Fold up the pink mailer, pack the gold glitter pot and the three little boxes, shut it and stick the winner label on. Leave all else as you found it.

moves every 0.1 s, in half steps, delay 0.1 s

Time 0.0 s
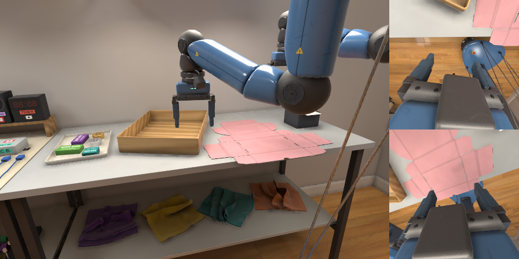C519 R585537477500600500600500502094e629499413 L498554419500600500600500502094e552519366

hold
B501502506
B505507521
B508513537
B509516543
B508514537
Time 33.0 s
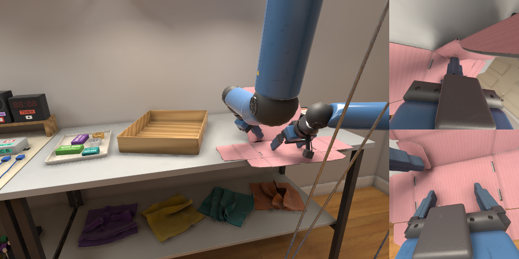C519 R584590455490572569599500515094e656530374 L565586471553581527572441536000e542529377

L502504508497498505500
hold
hold
hold
L480490464501504503500
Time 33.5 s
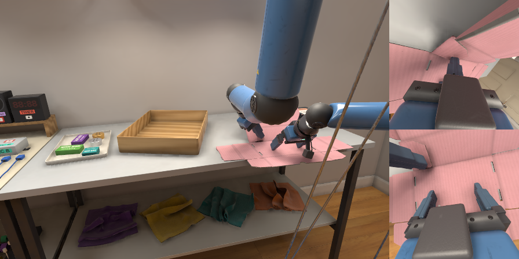C519 R584590455490572569599500515094e656530374 L566586472549583526574444538000e542528378

L462478428503514507500
L466480425508534514500
R505522499494500499470 L475486438511552523500
R505504496 L480492445514560527500
R509484496489500498500 L482494445514562527500
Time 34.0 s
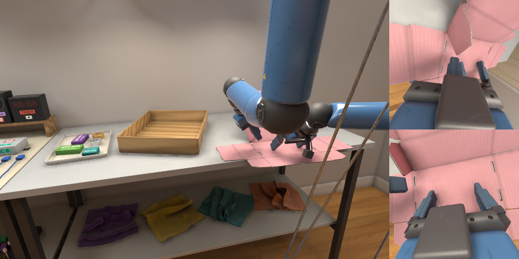C519 R584590455490573568599500515094e656530374 L558581455544588519588454511000e543530367

R526474516470502496500 L486494442513562529500
R542476531448502494500 L492492441514562530500
R548494536434500493500 L496496441516562528500
R546510535432500492500 L502500443514562527500
R534522528450500493500 L508502444513560529500
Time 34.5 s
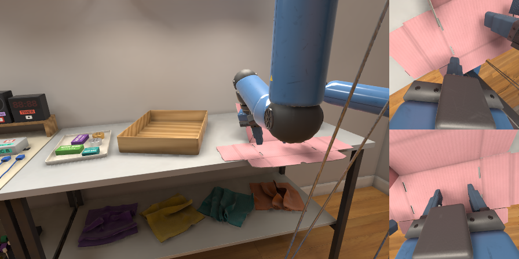C519 R595587462496596527599500514064e646530383 L556580438524596510583485446000e544530353

R520530517472500497500 L515502446514560527500
R509532505487500499500 L519504446514562527500
R503530499 L523508446514560527500
R501522498 L533516450515556526500
L546526460513552524500
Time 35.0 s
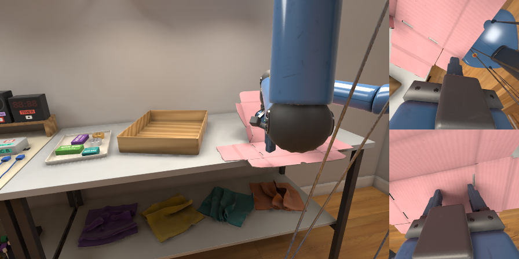C519 R597592464498599514599500514064e642529390 L562582423504599515540512409000e537527338

L560540478509542520500
R502522497 L567548490506530513500
L551536496503518507500
L527520498501510503500
L512508500
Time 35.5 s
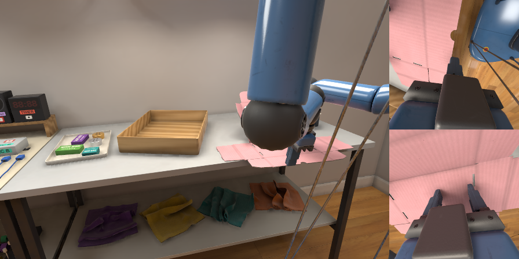C519 R597592464498599513599500514064e642529390 L575590419497598521514521403000e530527342

hold
hold
hold
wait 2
L498498503
hold
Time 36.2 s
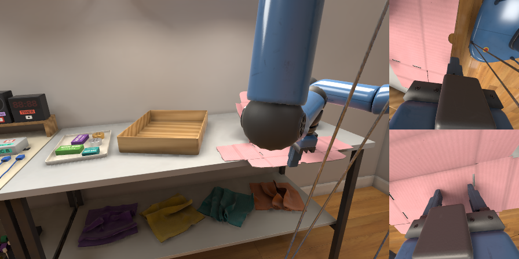C519 R597592464498599513599500514064e642529390 L576591419497598521513521403000e530527343

hold
hold
L503524502500498500500
L507542504500496500500
L504528512
L497508520
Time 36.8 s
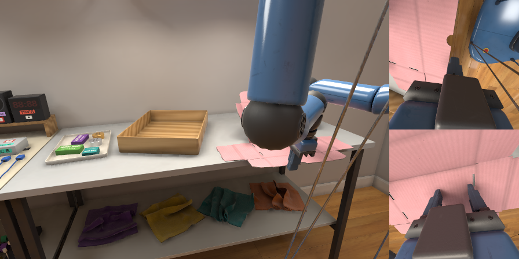C519 R597592464498599513599500514064e642529390 L577596419496598521515521403000e531528345

L497498517503500499500
R502522497500500500500 L498490511509500501500
L496484510513500501500
L495480511518500502500
L494476513518500502500
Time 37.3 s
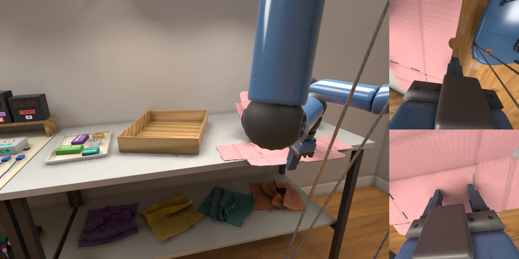C519 R597592464498599514599500513064e642529390 L576595421496597526514526405000e530527344

L493472512515500502500
L491470515511498502500
L489472519506498501500
L491474523502500501500
L494476522498500499500
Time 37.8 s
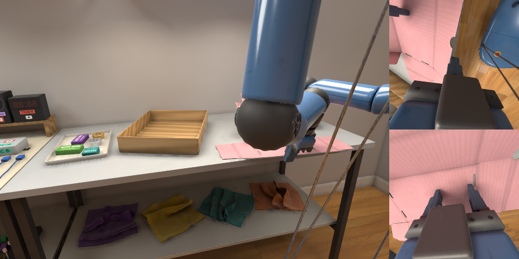C519 R597592465498599514599500513063e642529390 L574588424494593536514537408000e528526341

L495482516
hold
hold
L500498504
L499498506
L489494514497506501500
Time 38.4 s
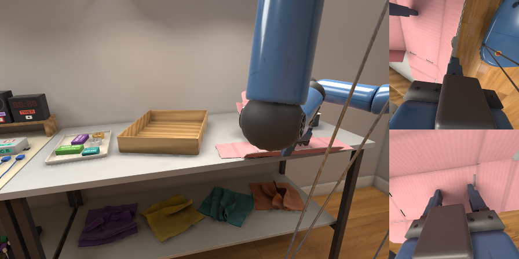C519 R597592465498599514599500513063e642529390 L573585426495593535514536408000e530527341

L480492525493512500500
L484486530484508500500
L492480533476502497500
L494480536471500498500
L493484542468500499500
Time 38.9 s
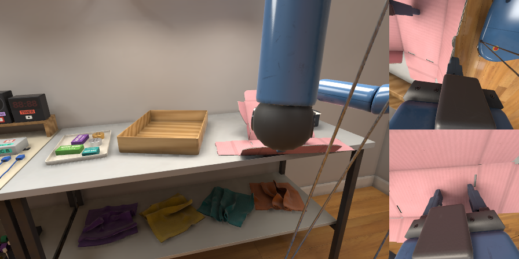C519 R597592465498599514599500513063e642529390 L570582432498598521509521403000e539529350

L495488546471500498500
L494494548478500498500
L493500550487500499500
L493506550
L495512546
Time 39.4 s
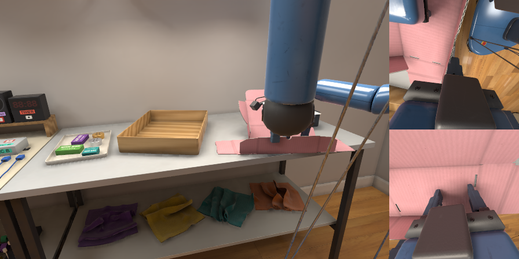C519 R597592465498599514599500513063e642529390 L568579443501600500508500400000e546530369

L496516537
L496504502
L493490465505498503500
L478502447528498503500
L461520445549500504500
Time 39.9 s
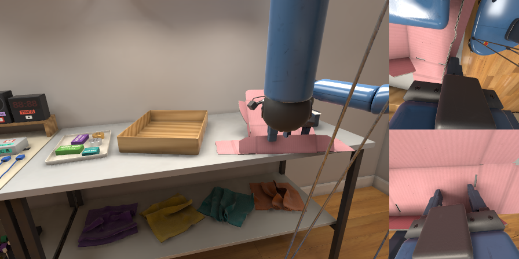C519 R597592465498599514599500513063e642529390 L567580444500600505509505401000e544530360

L444528457548502499500
L435530472537504492500
L430534481534504490500
L434532485531504491500
L454512510517504492500
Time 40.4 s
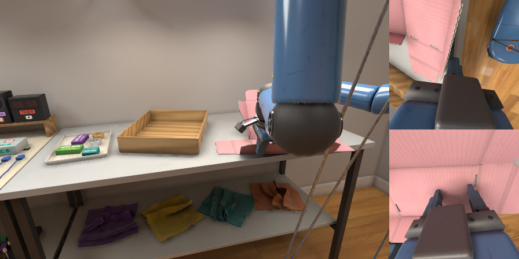C519 R597592465498599514599500513063e642529390 L552587434504592540508540409000e540525332

L479492539501504491500
L495484553486504492500
L508484552473504491500
L526484546463502491500
L540482538458500496500
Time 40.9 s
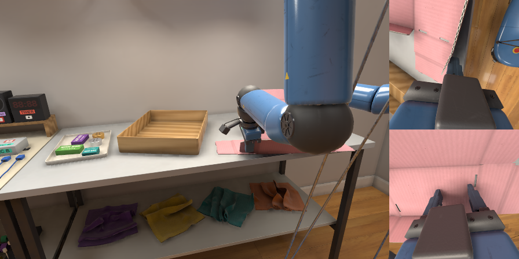C519 R597592465498599514599500513063e642529390 L547586443514593534509533406000e545529347

L547482526460500501500
L551486517465498504500
L555492506474498505500
L553502495481500507500
L550512484
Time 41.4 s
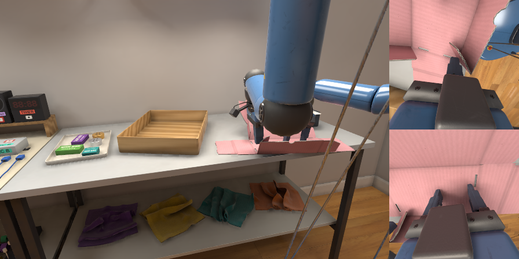C519 R597592465498599514599500514063e642529390 L558583448512599505509504401000e544530366

L540514480497500501500
L510506492
L477494511
L462488519
L457488516
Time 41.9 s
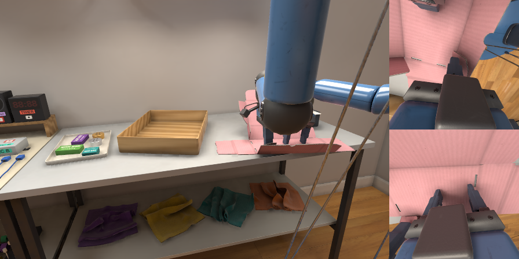C519 R597592465498599514599500514063e642529390 L563584446510599501509500400000e545530367

L445492502
L437492487500500500540
L451470500499500502540
L473448528499500502540
L489452561500500500540
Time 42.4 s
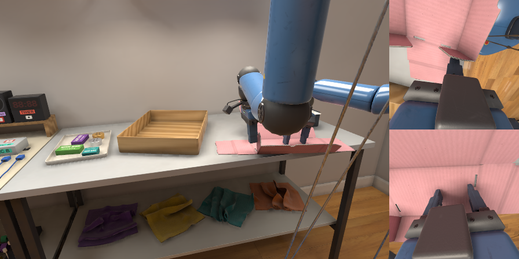C519 R597592465498599514599500514063e642529390 L549577447511599501509500400013e544530369

L499470579499500502540
L515486575496500510540
L529496560496500518540
L525500536498500515531
L515500518498500508500
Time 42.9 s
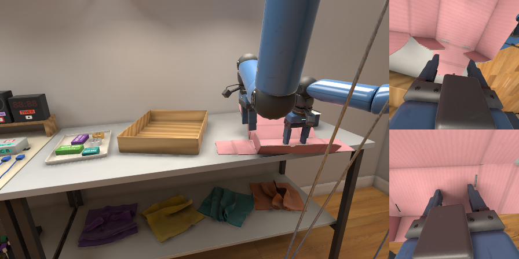C519 R597592465498599514599500514063e642529390 L551572464504600499509499400078e545527386

L505500508
hold
hold
hold
L502502524500512500500
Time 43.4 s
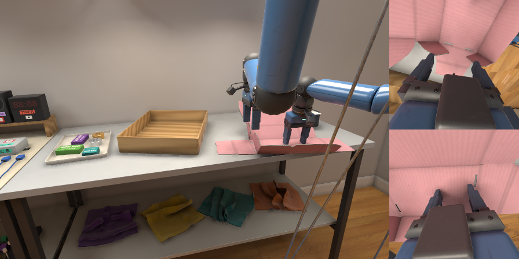C519 R597592465498599514599500514063e642529390 L553571466500600498509498400094e546526389

L501502540497520501500
L500510531486514501500
L500516512475504499500
L501512503481500500500
L499506497
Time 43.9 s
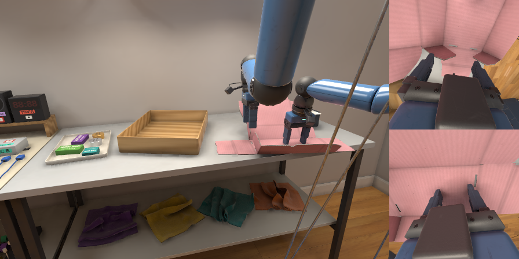C519 R597592465498599514599500514063e642529390 L553573472500599488500488401094e547522400

L500506484500500500500
L500506474504500500500
L499508471
L499508471
L499508471496500500500
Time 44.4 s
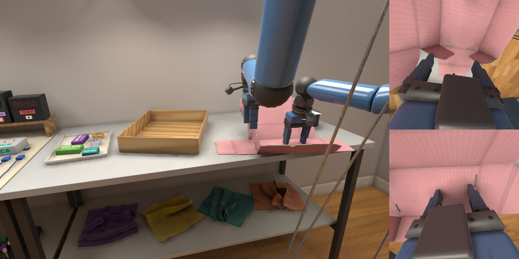C519 R597592465498599514599500514063e642529390 L553573468500599490500490401094e546523395

L499510471
L499512471
L501514472
L501520472499500502500
L501522475502500501487
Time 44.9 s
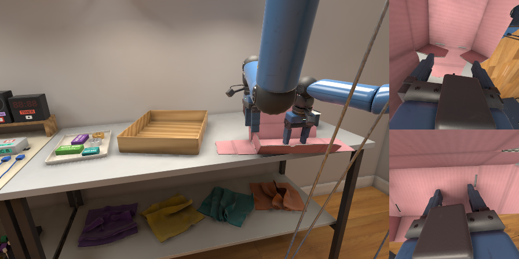C519 R597592465498599514599500514063e642529390 L553574460500599489499489401093e546526387

L502518489498500499500
L507518504497500501473
L511520513500500500500
L511522516503500499462
L511524516507500500500
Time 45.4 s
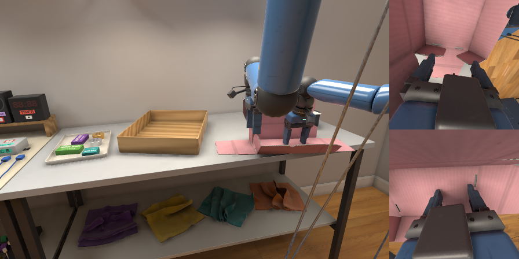C519 R597592465498599515599500514063e642529390 L554575460500600490499490400074e546526387

L512522512514500499463
L509518508514500499500
L505516503509500501500
L503518502504500500500
L502524501
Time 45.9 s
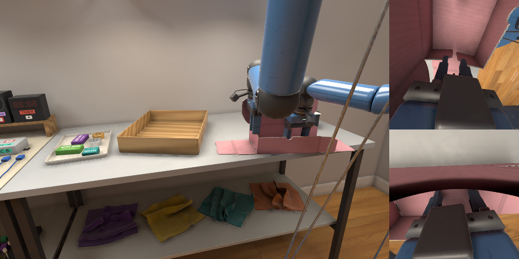C519 R597592465498599514599500514063e642529390 L556577462500600500499500400029e547527384

L500524500
hold
hold
R530496493495500511460
R559472492494502525460
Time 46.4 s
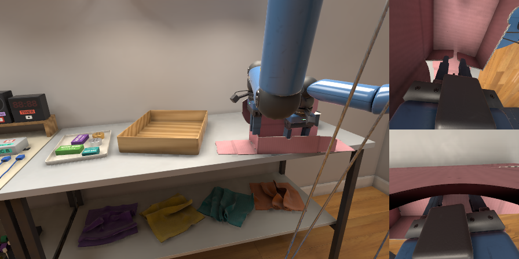C519 R597592465498599515599500514063e642529390 L556578463500600501499501400027e546527384

R573464500493504542460
R577474505491506558460
R579482509491506565460
R578484515491506565467
R573486526492510559500
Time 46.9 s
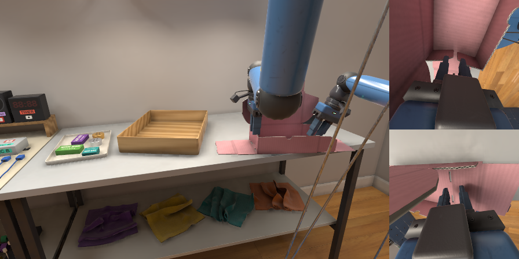C519 R619584464451587506587549508023e651530382 L556578463500600501499501400027e546527384

R569488544492518551500
R560496570493528538500
R545502588494536525500
R504506578496528514500
R465506554499516506500
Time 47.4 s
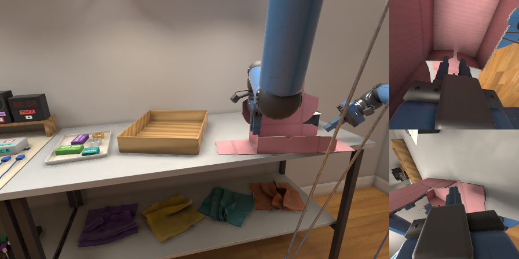C519 R634582479424563516562577489000e656528395 L556578463500600501499501400027e546527384

R441506534499508502500
R437506518
R456504487504494498500
R477502458509484494500
R487502448517472484500
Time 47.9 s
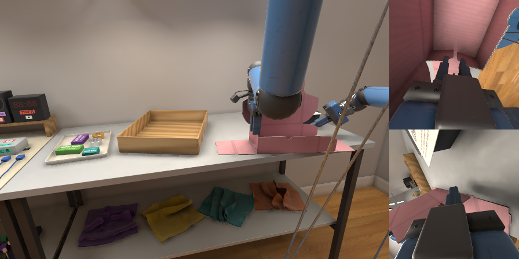C519 R622583485423561520559579486000e654528397 L556578463500600501499501400027e547527384

R487502448525464471500
R476504450526478457500
R463504454521498450500
R454504465518510448500
R450502479515514448500
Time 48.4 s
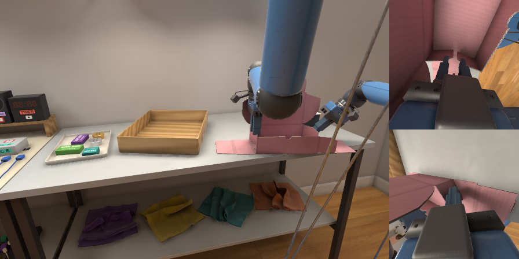C519 R616584470447582523585551513000e651530375 L557578462500600501499501400027e547527384

R447502495514516450500
R449500511513516456500
R451500531514510473500
R458494542512504491500
R483458513
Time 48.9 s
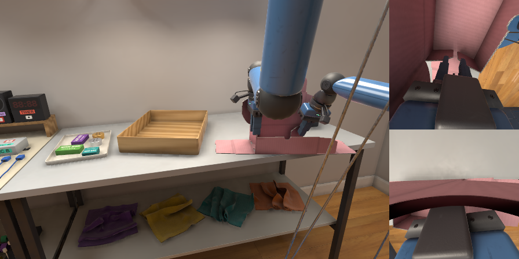C519 R602583471483590540599516506000e650530379 L557578462500600501499501400027e547527384

R511424471496500500500
R535440432476500497500
R547474416458500496500
R533494445469500497500
R510500483
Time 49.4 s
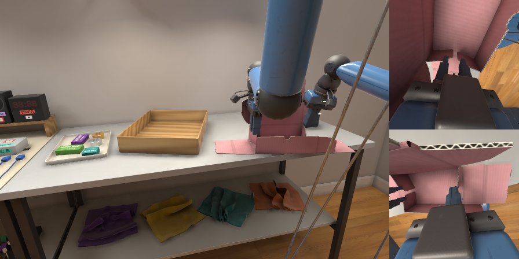C519 R608570459485596524599514503000e652530375 L556578463500600501499501400027e546527384

hold
R499502502498500499500
R502502497497500498500
R523500462479500496500
R544498424461502495500
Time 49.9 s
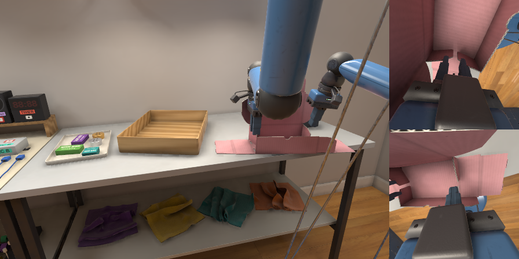C519 R610570456487597520599513502000e652530375 L556578463500600501499501400027e546527384

R545506408467502496500
R535522411482500498500
R520544444
R508560484
R506546518
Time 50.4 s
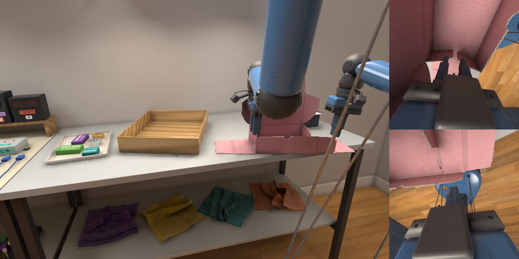C519 R619575437489599501599511499000e656529364 L556578463500600501499501400028e546527384

R509520538
R506508548
R499510551
R485510552
R469510551 L498518496
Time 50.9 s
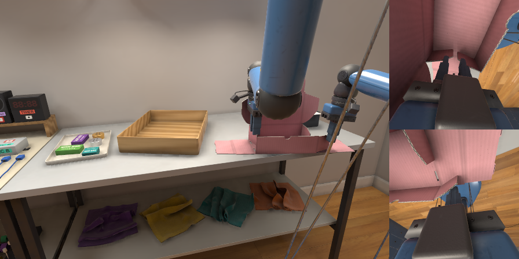C519 R620582446489599500599511499000e653530371 L557578463500600501499501400027e546527384

R460506543
R455502531
R450502516
R447502503500500500500
R446500481
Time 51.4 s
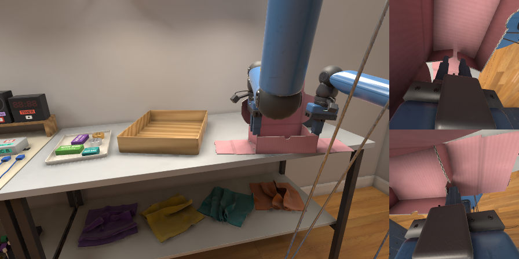C519 R609584455489599500599511499000e648530382 L557578463500600501499501400027e547527384

R452494464
R479458480
R511418509500500500500
R556434523499500495500
R597474522497500489500
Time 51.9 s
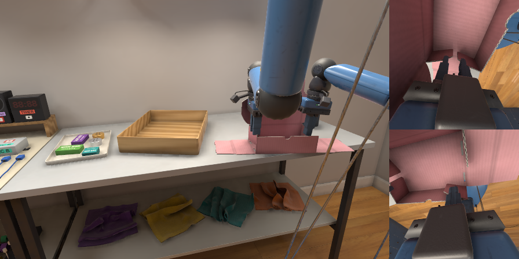C519 R604572452490599501599510499000e648530383 L557578463500600501499501400028e547527384

R617500520498500487500
R619510521498500487500
R614528520499500490500
R609544522
R598552520
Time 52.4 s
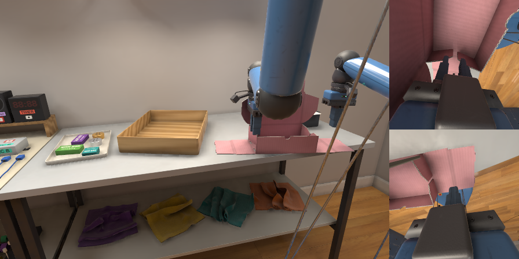C519 R631573457498600500600502499000e650530381 L557578463500600501499501400027e546527384

R585552519
R557540514
R531524507
R514512504
R503504502
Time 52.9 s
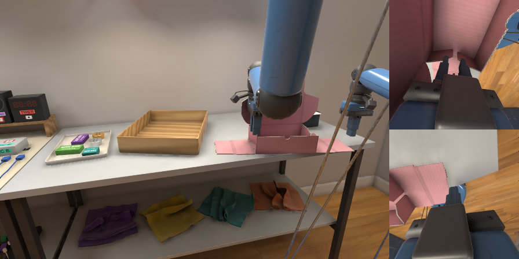C519 R651584461499600500600501499000e650530381 L557578463500600501499501400027e546527384

hold
hold
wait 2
R498502503
R497502505
hold
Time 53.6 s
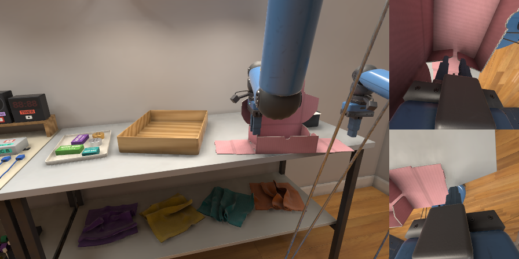C519 R651584461499600500600501499000e650530381 L557578463500600501499501400027e547527384

hold
hold
R491522499500502500500
R485542498
R489540498498502499500
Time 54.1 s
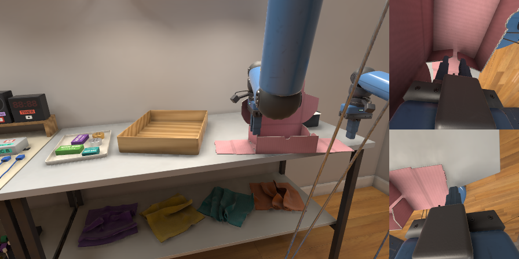C519 R649589460499600500600501498000e650530381 L557578463500600501499501400027e547527384

R495526501
R496516502
R495512501
R489508503
R484504504
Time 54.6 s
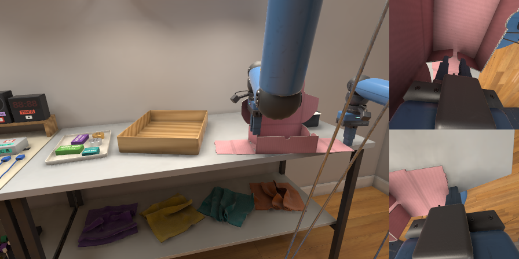C519 R648593460500600500600500498000e650530381 L557578463500600501499501400027e547527384

R485500502
R489494503
R492480502
R492468502
R487460502
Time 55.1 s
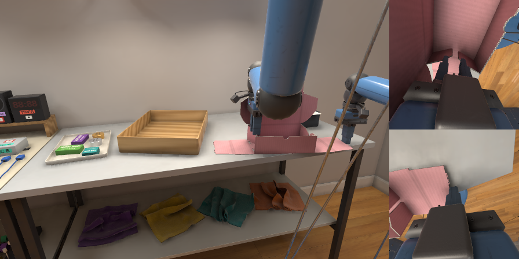C519 R646590460500600500600500498000e650530381 L557579463500600501499501400028e547527384

R480456502
R472454504
R462454505
R455462505
R460474504
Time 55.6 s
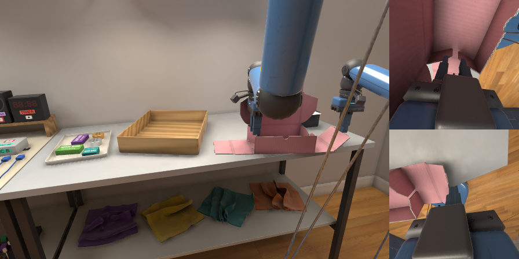C519 R639577461500600499600500498000e650530383 L557578463500600501499501400029e547527384

R493492503
R529512502500500507500
R544530501502500532500
R540538499502500555500
R532540501503500560500
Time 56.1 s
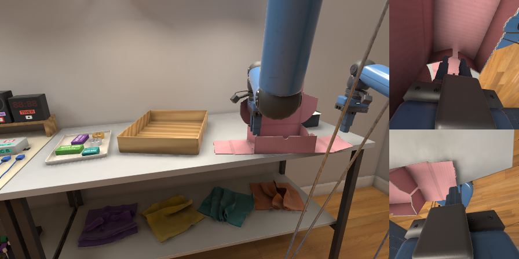C519 R644581460477597500597523498000e651530381 L557579463500600501499501400028e546527384

R522542502504500554500
R505542503502500532500
R492536502
R490522501500500500500
hold
